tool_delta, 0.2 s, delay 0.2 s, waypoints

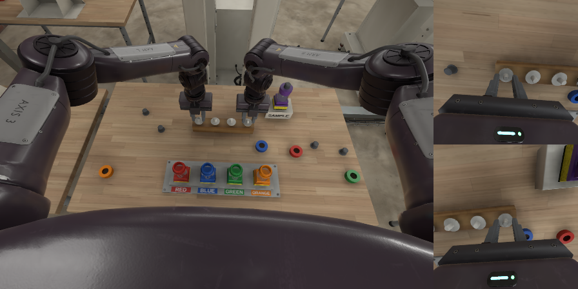R 124 621 440, 0 100 0, 100 0 -4, 28. L -72 619 447, 0 100 -1, 100 0 -5, 28. Base. Head 2 62. Camera 693, 0 88 47, 100 0 0

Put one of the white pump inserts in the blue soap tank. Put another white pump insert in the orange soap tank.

R500500506500500501500 L501499506500501501500 B500500500 E502498
